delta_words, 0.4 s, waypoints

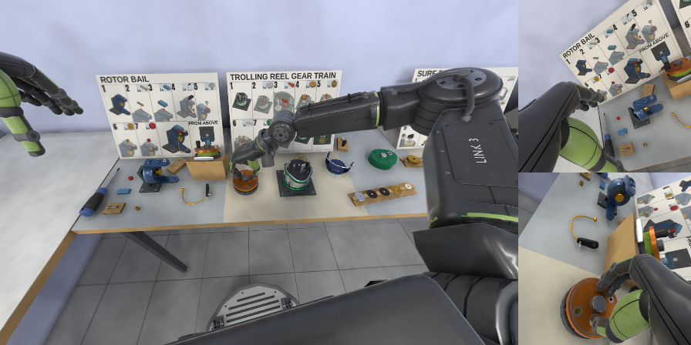R -46 444 372, 0 100 -1, -98 0 22, 32, tips 15 23 124, 24 70 125, 6 70 125, -10 40 66, -21 39 59. L -341 168 250, 0 100 0, 22 0 -98, 96, tips 15 12 123, 21 -106 124, 4 -106 125, -13 -107 122, -28 -104 102. Base. Camera 496, 0 75 66, 100 0 0

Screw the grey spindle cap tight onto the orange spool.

R right 1 down 1 away 1 ccw 32t500500500m500499499r500500500l500500499 L right 0 tipaway 0 B500500500
